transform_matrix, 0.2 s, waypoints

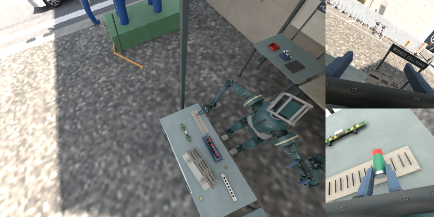R 471 -438 83, 74 -3 -67, -13 -99 -11, 25. L 316 400 646, 99 8 -7, 9 -96 28, 110. Base. Camera 1011 118 1743, -7 -45 -89, -92 37 -12
right matrix: 0.656 -0.131 0.743 0.471 -0.167 -0.986 -0.026 -0.438 0.736 -0.107 -0.668 0.083; gripper: 0.025
left matrix: 0.045 0.094 0.995 0.316 0.285 -0.955 0.077 0.400 0.957 0.280 -0.069 0.646; gripper: 0.110
base: 0.000 0.000 0.000

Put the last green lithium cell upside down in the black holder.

right matrix: 0.706 -0.240 0.666 0.460 -0.304 -0.952 -0.020 -0.412 0.639 -0.189 -0.745 0.103; gripper: 0.016
left matrix: 0.045 0.093 0.995 0.316 0.285 -0.955 0.077 0.400 0.957 0.280 -0.070 0.646
